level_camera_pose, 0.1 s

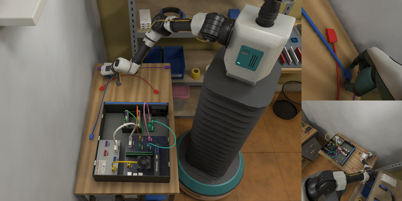R -267 1201 1082, -1 88 47, -100 -2 3, 21, tips 14 21 124, 15 72 125, 6 42 67, -10 42 61, -22 40 54. Base. Camera 1215, 0 81 59, 100 0 0
R433800521499588547400498503021t500500500i500500500m500500500r500500500l500500500 B500500500

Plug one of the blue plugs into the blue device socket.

R434801521500588548400498505027t502494501i500499501m500501506r500498504l500500501
